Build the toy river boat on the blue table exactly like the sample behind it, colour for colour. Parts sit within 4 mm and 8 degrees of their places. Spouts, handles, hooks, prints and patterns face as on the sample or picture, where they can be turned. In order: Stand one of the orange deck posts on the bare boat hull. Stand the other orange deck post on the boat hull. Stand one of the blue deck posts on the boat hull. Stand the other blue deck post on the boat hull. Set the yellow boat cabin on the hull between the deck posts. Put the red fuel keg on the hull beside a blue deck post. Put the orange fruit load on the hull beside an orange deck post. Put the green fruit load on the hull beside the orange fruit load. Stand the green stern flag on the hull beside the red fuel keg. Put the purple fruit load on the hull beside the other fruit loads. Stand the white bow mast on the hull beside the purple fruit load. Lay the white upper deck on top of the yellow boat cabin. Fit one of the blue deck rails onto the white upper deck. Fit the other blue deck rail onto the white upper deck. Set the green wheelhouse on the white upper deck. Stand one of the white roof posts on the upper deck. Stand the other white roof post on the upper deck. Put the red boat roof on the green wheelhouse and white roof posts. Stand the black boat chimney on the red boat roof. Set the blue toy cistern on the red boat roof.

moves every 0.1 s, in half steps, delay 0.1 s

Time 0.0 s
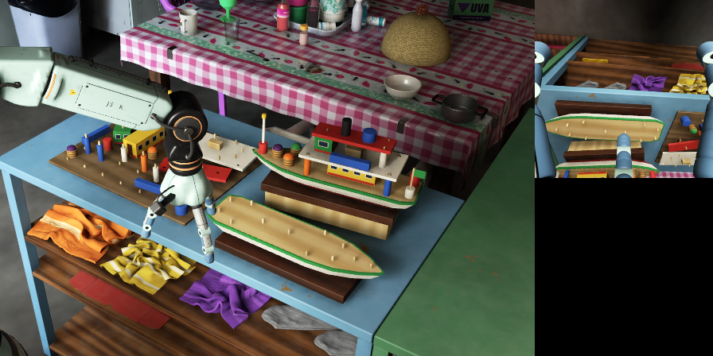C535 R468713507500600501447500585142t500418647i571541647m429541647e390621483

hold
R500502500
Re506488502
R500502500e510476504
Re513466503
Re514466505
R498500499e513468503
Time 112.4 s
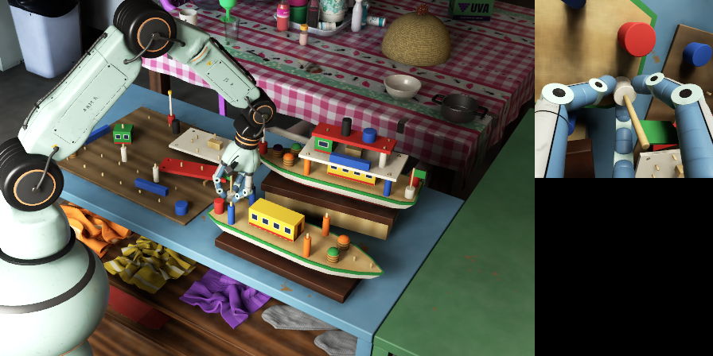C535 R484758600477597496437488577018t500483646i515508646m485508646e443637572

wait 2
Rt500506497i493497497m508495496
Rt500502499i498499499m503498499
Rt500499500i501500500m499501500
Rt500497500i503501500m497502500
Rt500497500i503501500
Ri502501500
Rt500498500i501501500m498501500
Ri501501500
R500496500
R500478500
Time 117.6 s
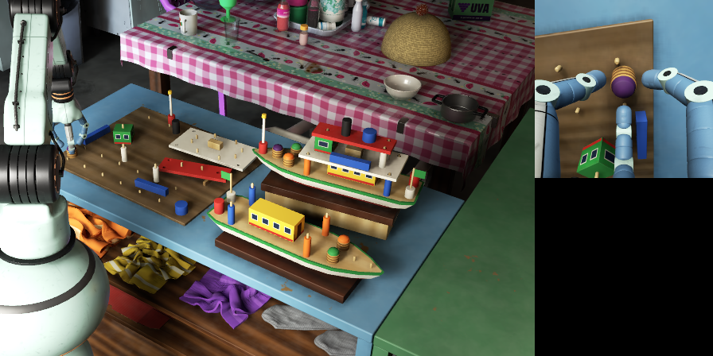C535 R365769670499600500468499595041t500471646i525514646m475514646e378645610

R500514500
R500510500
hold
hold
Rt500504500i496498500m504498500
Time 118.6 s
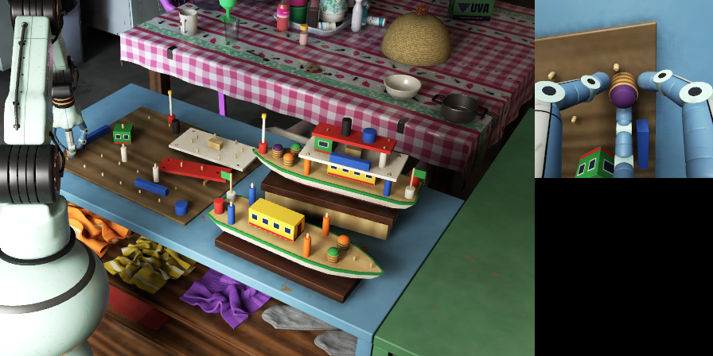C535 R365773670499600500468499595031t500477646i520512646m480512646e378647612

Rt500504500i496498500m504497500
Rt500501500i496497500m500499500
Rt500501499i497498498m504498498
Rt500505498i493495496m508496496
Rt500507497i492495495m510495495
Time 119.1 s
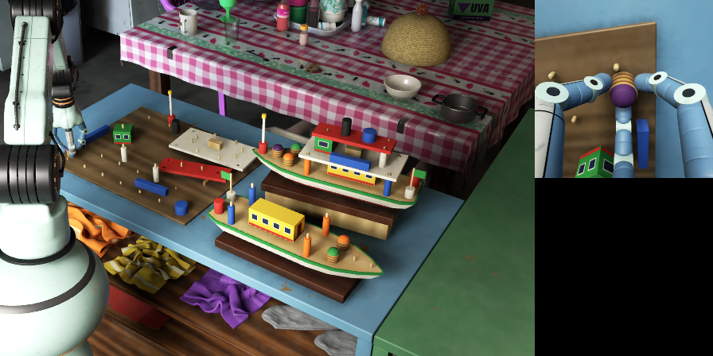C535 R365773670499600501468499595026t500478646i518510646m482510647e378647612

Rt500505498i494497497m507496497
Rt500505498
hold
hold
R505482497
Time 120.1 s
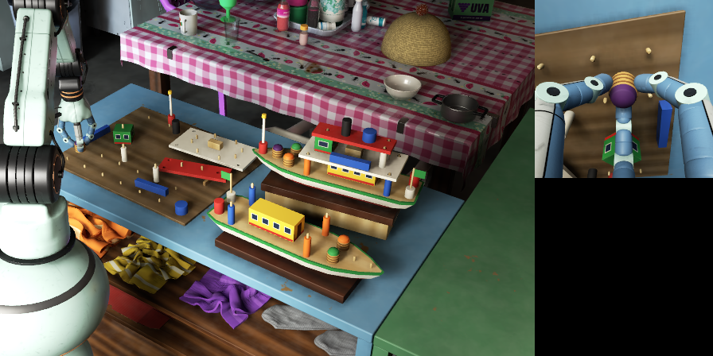C535 R376763663499600501470499595025t500479646i517510646m483510646e383639605

R584468444498506499500t500507497i492495496m509495496
R583468445497506500500i491495496m510494495
R583468445497504500500t500507497
R586468445498504499500
R584468444498504499500
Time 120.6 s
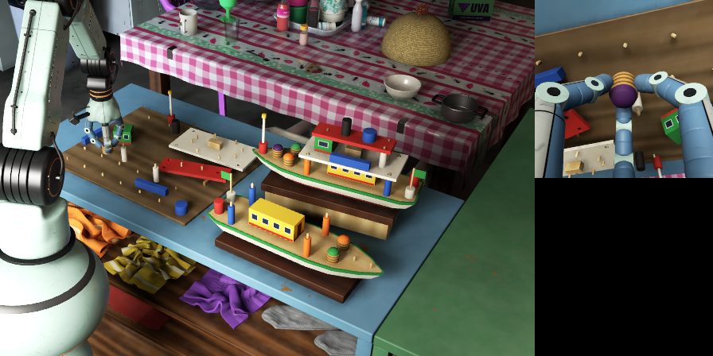C535 R399754648499600501474499597024t500480646i517510646m483510646e394627592

R584470444498506499500
R584472444498506499500
R586470445498504499500
R584470446498504499500
R587470443498506499500
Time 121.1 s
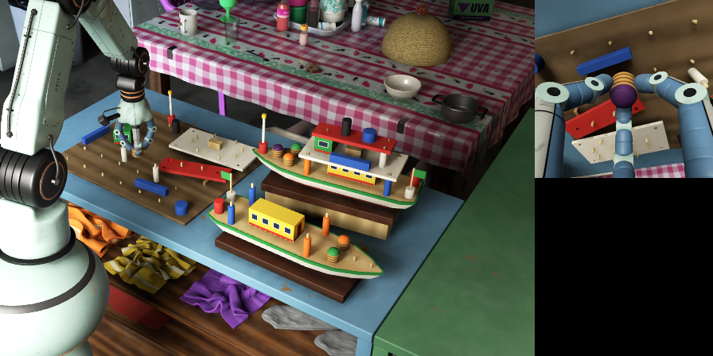C535 R423746632499600501478499598024t500480646i517510646m483510646e403620579

R584472444498506499500
R584474444498504499500
R586472445498504499500
R587472446498506499500
R589472445498506499500
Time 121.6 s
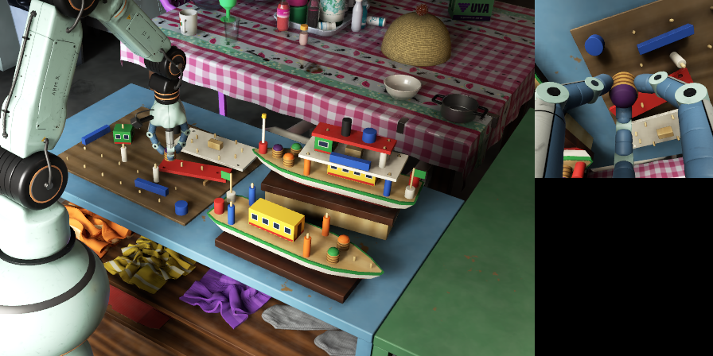C535 R447738617499600501483499599024t500480646i517510646m483510646e408616568

R584476444498504499500
R587476443498504499500
R587476443498506499500
R587480443498506499500
R588486442498504499500
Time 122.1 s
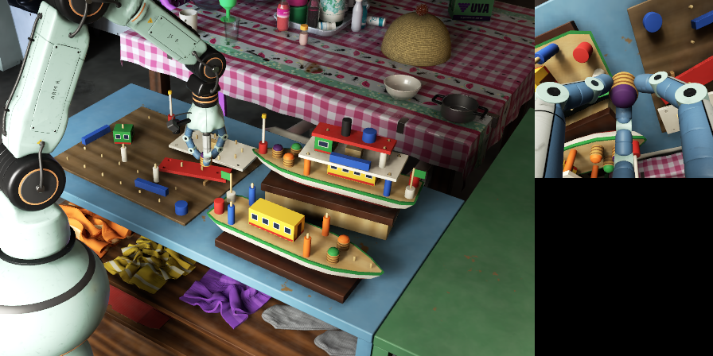C535 R471731601499600501488499599024t500480646i517510646m483510646e414616561

R588498442498504499500
R587508443498506499500
R589512445498506499500
R588514442498506499500
R587516443500504497500
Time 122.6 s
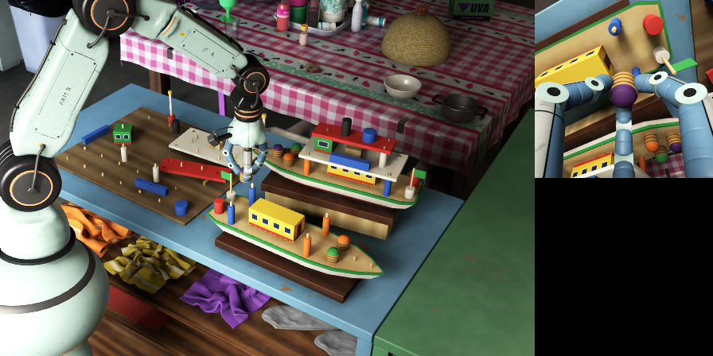C535 R495731585499600500493499600024t500480646i517510646m483510646e427621559

R588516442500504497500
R588516442498506499500
R588516442498506499500
R588518442498504499500
R588520442500504497500
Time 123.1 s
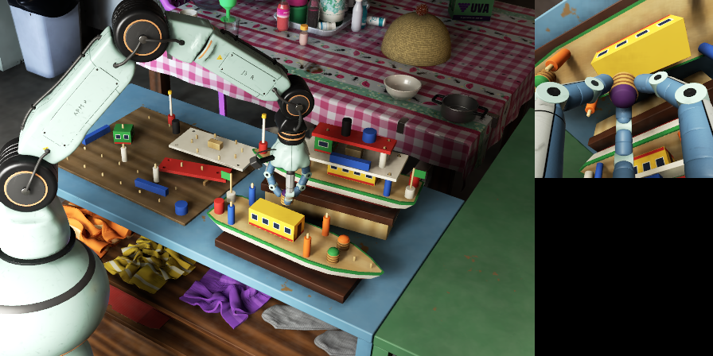C535 R520736569499600500497500600024t500480646i517510646m483510646e444631554

R586522442500506497500
R586526442498506499500
R583528445498506499500
R582530447
R574532453501504498500
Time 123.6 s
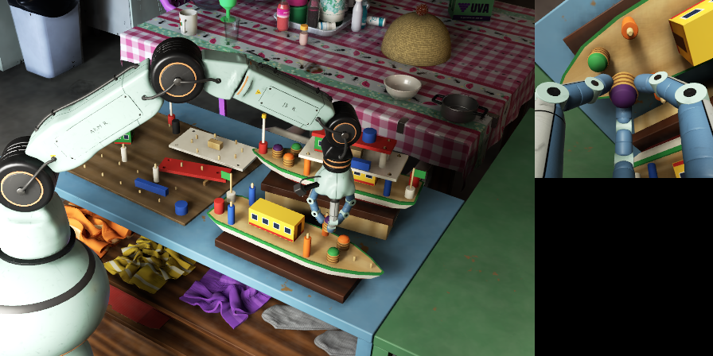C535 R544742553499600500502500600024t500480646i517510646m483510646e461648548

R557534462
R538534475500502497500
R523530486
R510516495
hold
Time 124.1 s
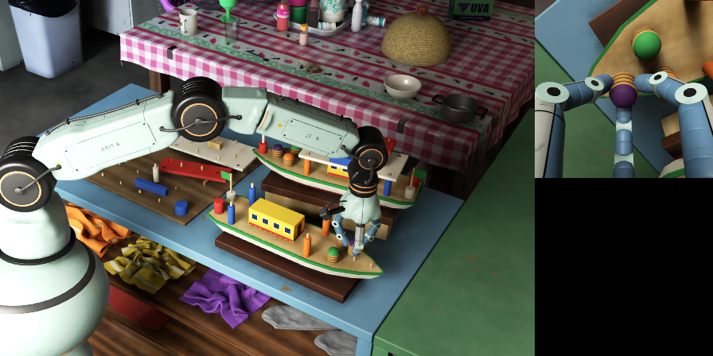C535 R556751546500600500504500600024t500480646i517510646m483510646e472666542

R500500500
hold
hold
R500504503
R502508504
R500510503
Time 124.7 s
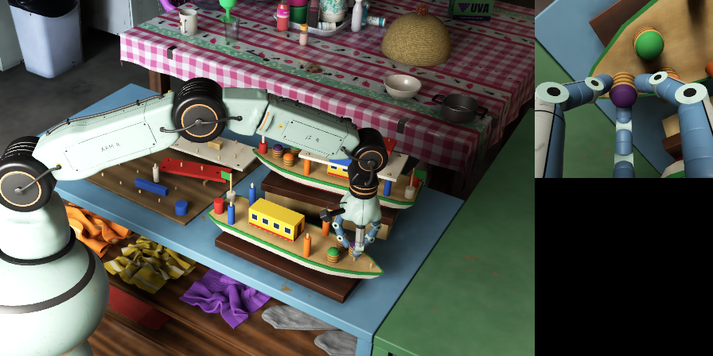C535 R556751546500600500504500600024t500480646i517510646m483510646e472667542

R500510500
R500510500
R500510500
R500510500
R500510500
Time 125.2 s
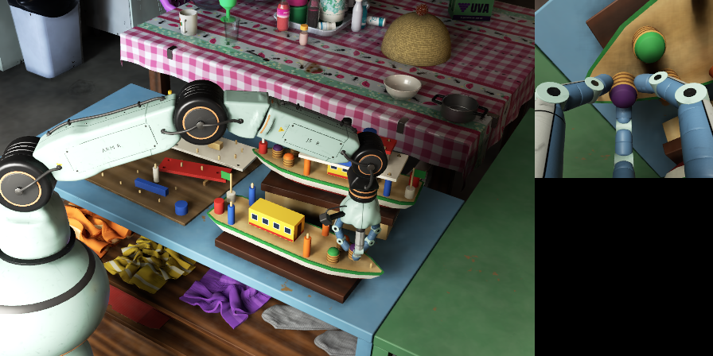C535 R556754546500600500504500600024t500480646i517510646m483510646e472668542

R500510500
R500510500
R500508500
R500508500
hold
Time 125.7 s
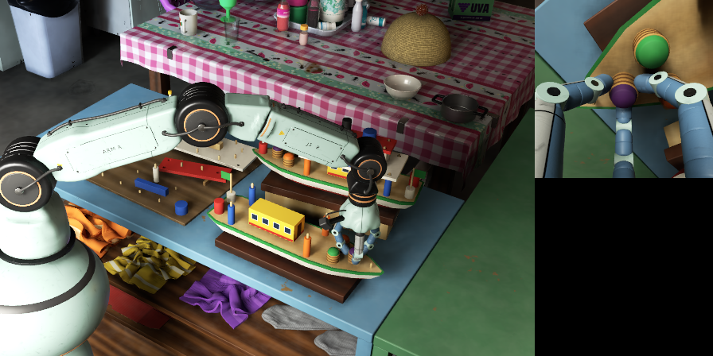C535 R556757546500600500504500600024t500480646i517510646m483510646e473669543

R500502500
R500500500
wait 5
Rt500504498i495497498m505497498
Rt500499500i499500500m501500500
Rt500498500i502501500m498501500
Rt500497500i503502500m497502500
hold
hold
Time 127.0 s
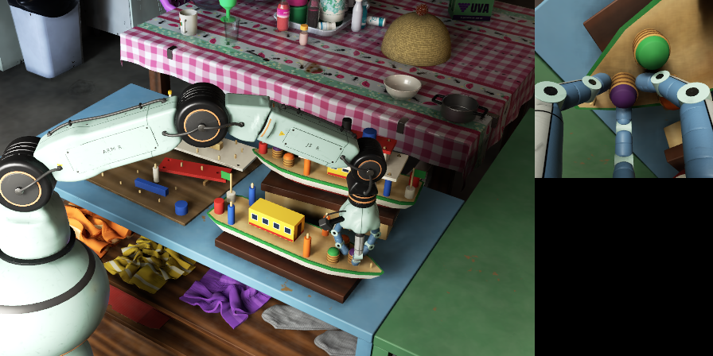C535 R556757546500600500504500600029t500477646i520511646m481511646e473669543

Ri502501500m498501500
Rt500499500
R500488500m498501500
R500468500
R489450509502502501500t500503501i497498501m504498501
R470440525502504501500m504498501
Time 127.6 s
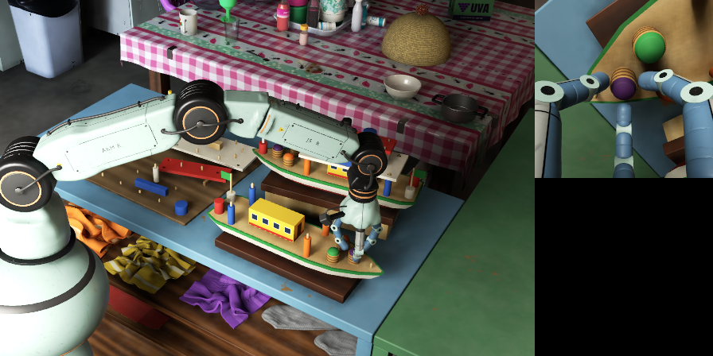C535 R556753546500600500504500600034t500475646i522513646m478513646e472668542

R452440543503506500500t500504500i496498500m504497500
R435450555503506500500t500505500i495497500m505497500
R426458563503508500500t500503499i496498498m505497498
R422462567503510500500t500506498i492495496m508495496
R422468567503510503500t500501500i498499499m503499499
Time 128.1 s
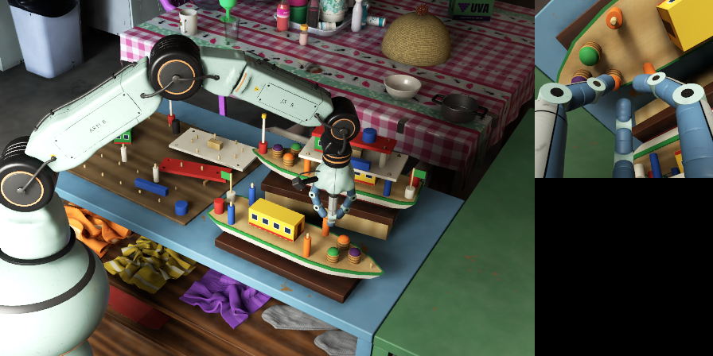C535 R540739560501600503511497599020t500481646i516509646m485509646e461647548

R422478567503508503500t500503499i496497499m504497498
R422484570504508501500t500497501i504502502m497502502
R421484572504510501500t500501500i499499500m501499500
R424486571504510501500t500498501i503502502m497502502
R424486574504510501500t500502499i497499499m502499499
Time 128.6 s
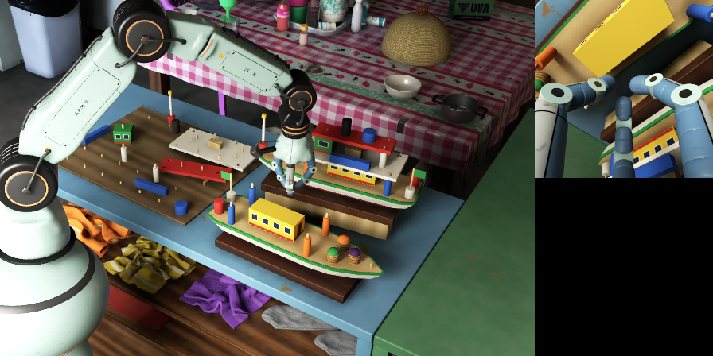C535 R518733579501600506520494598015t500483646i514508645m487507645e445632556

R427486574503510503500t500500501i501501501m497502501
R425488576503510503500i501501501
R428488575504508501500t500499501
R430488580504508501500
R430488582504510501500
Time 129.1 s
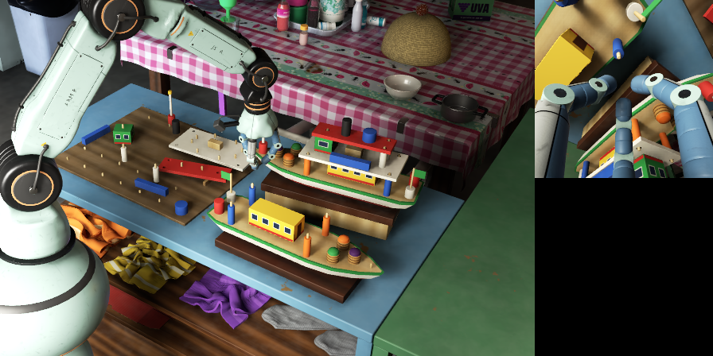C535 R498730600502600509528491595018t500483647i515509647m485509646e431624561

R433490582504510501500
R434492584504510501500
R437494583504508501500
R439500585504508501500
R442506587504510501500
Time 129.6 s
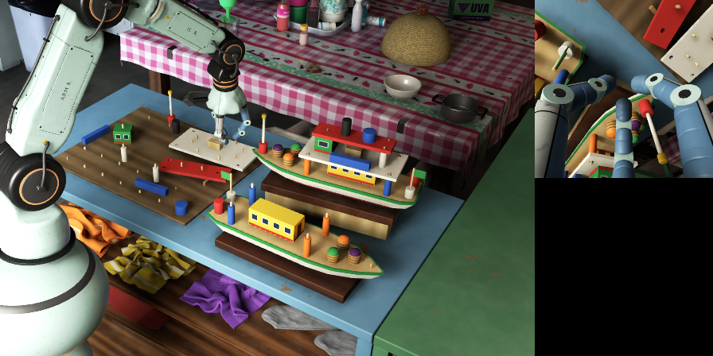C535 R479728623502599512537488592019t500482647i515509647m485509646e421621568

R443510589504510501500
R445510590504510501500
R446510588504508501500
R448512590506508502500
R451514592506510502500
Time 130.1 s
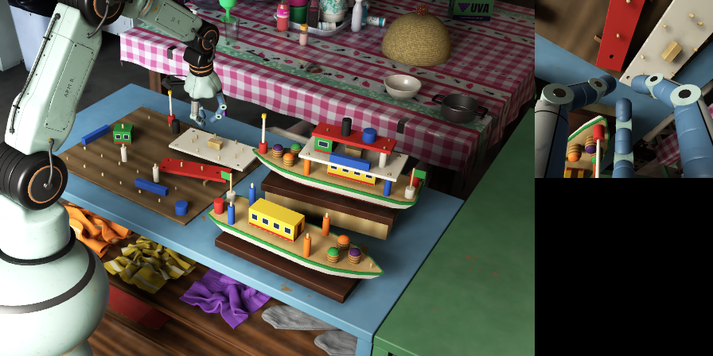C535 R463730648503599514546486588019t500482647i515509647m485509646e417624578

R451514595504510501500
R454514595504508501500
R456514595504508501500
R456514595504510501500
R456516595507510501500
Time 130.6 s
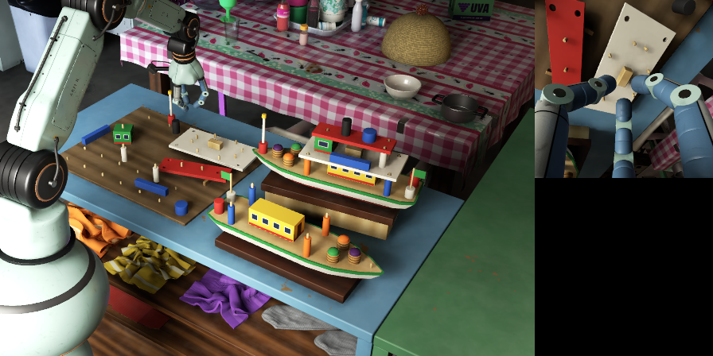C535 R450734674503599517554484583019t500482647i515509647m485509646e415633592

R458516596507508501500
R461516596504508501500
R462518597504510501500
R462518597504510501500
R465516589504508501500
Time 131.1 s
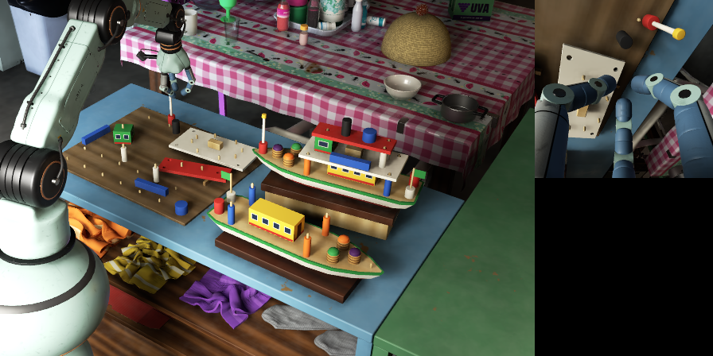C535 R439738701504598520561482577019t500482647i515509647m485509646e412648608

R469516577504506501500
R478516561504506501500
R484518542504504501500
R492514525
R498506509
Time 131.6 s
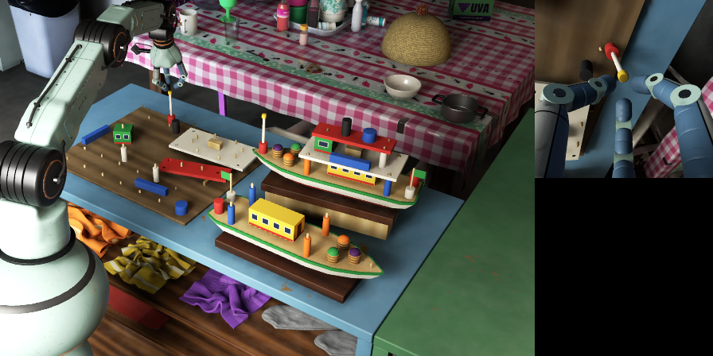C535 R432743718503597522565481573019t500482647i515509647m485509646e409669620

hold
hold
R500500500
R499510502
R497528503
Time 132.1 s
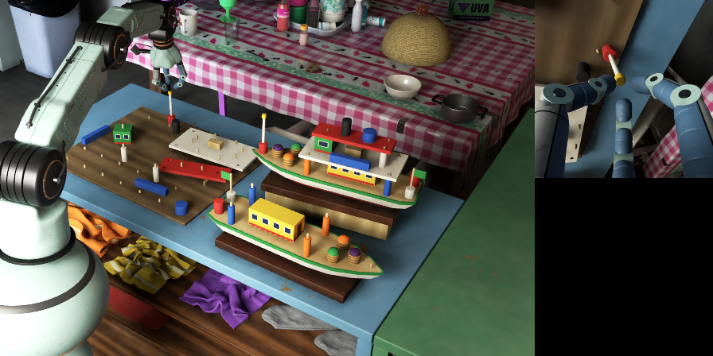C535 R432743718503597523565481573019t500482647i515509647m485509646e409670621

R497538503
R499534502
R500532500
R501538498
R501542498
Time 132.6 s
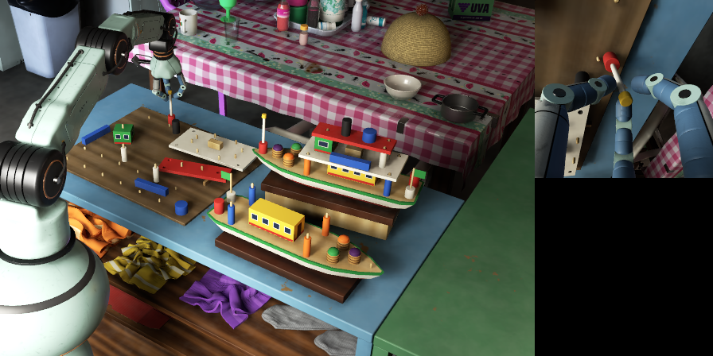C535 R431753719503597523565481573019t500482647i515509647m485509646e409674622

R500544500
R500540500
R500534500
R500522500t500505500i495497500m504498500
R500518500
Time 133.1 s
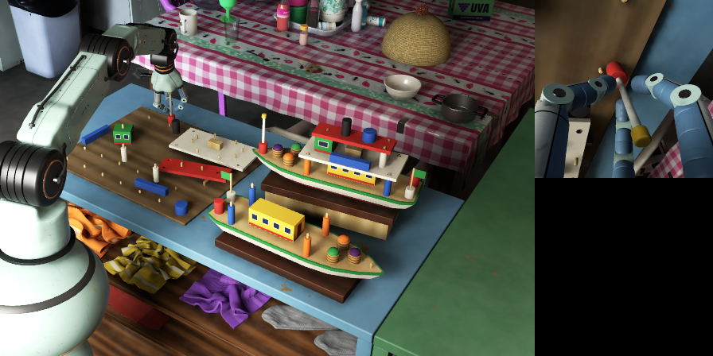C535 R432763719503597523565481573019t500483647i515509647m485509646e409679623

R500510500t500505500m504498500
R500504500t500505500i495497500m504497500
Rt500505500i495497500m504497500
Rt500505500i495497500m504497500
Rt500501499i498498498m502499499
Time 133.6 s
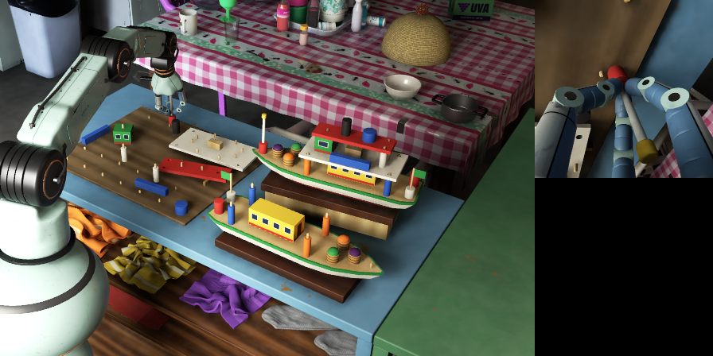C535 R432765719503597523565481573005t500490647i508505648m490506647e409680624

Rt500504497i494496495m506497496
Rt500507496i490494493m510495494
R501490498t500509495i488494493m511494493
R501468496i489494494
R509448484500502500500
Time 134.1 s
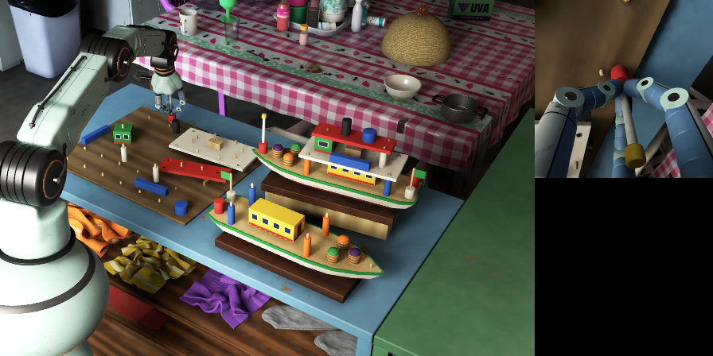C535 R432764718503597523565481573002t500491646i507504646m491505646e409679623

R520434465500504500500
R533432444500506500500
R541440429500508500500
R547448419497510500500
R551456415497510500500
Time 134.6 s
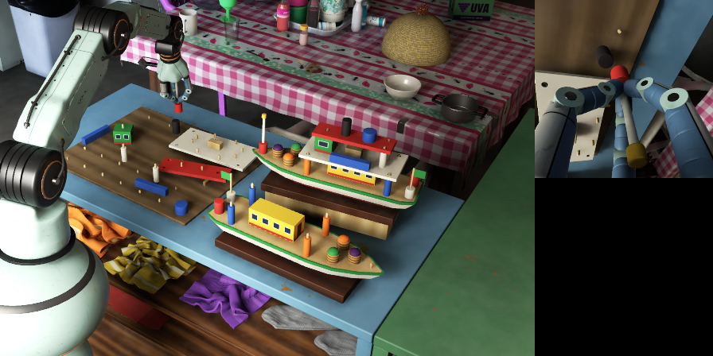C535 R440747705505597523569480569002t500491646i507504646m491505646e412658615

R550462416497510500500
R551462415497510500500
R553464413497510500500
R555464413499510502500
R554464414499510502500
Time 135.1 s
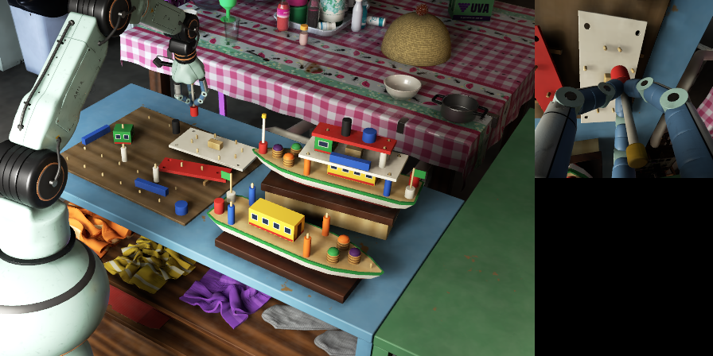C535 R454736681507597521576481563002t500491646i507504646m491505646e416639599

R555464413497510500500
R554466414497510500500
R554466414497510500500
R557466414498510499500
R556468416498510499500
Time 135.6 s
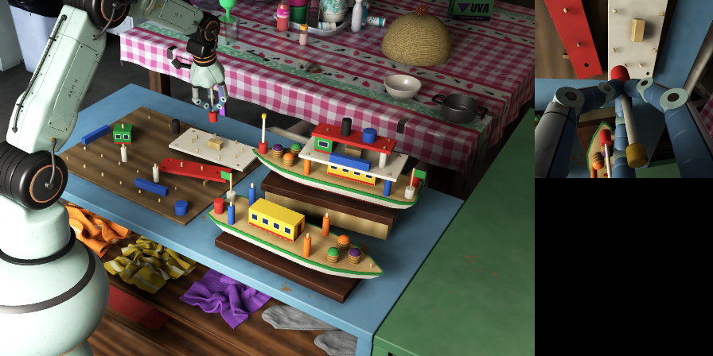C535 R469727657508598520581482555002t500491646i507504646m491505646e418628583

R557466414497512500500
R558466416497512500500
R561470415498510499500
R560474417500510500500
R561480415500510500500
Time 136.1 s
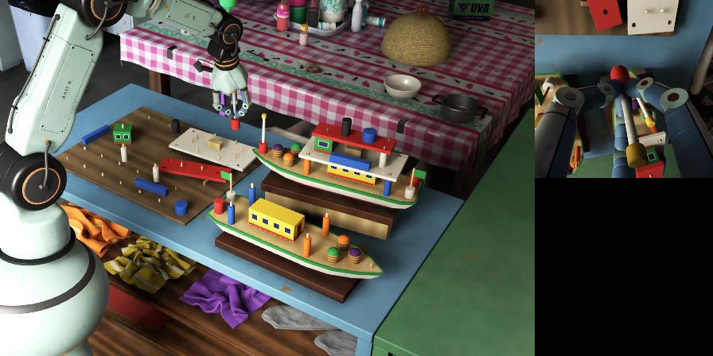C535 R486718634511598519586482547002t500491646i507504646m491505646e420622571

R563492414497510500500
R564502415497510500500
R566508416498512499500
R567512415498512499500
R567512415498510499500i489495494m510493494
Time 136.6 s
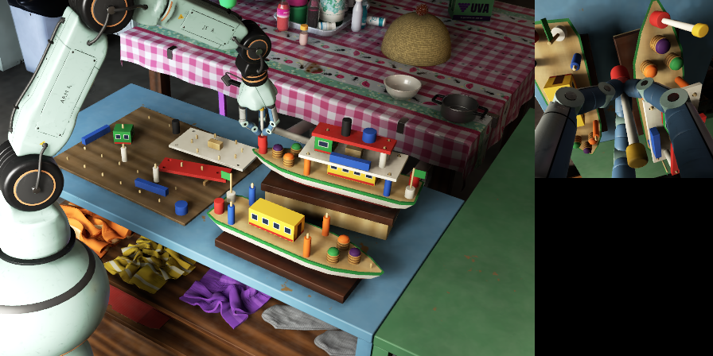C535 R504717610512598517591482538002t500491646i507504646m491505646e425621562

R567514418498510499500
R567514418498512499500
R567514418501512498500
R566516419501510498500
R570516418498510499500
